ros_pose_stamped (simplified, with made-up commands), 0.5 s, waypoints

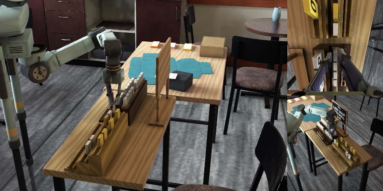R 577 -220 114, 0 0 -100, -91 41 0, 19. Base. Camera 438 -1716 852, 16 89 -43, 98 -18 0
pose: {position: {x: 0.5770, y: -0.2201, z: 0.1145}, orientation: {x: 0.545, y: -0.838, z: 0.001, w: 0.001}}
gripper: {position: 0.0186}
base: {forward: 0.0000, left: 0.0000, turn_left: 0.000}

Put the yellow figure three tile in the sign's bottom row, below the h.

pose: {position: {x: 0.5406, y: -0.3544, z: 0.1631}, orientation: {x: 0.545, y: -0.838, z: 0.001, w: 0.001}}
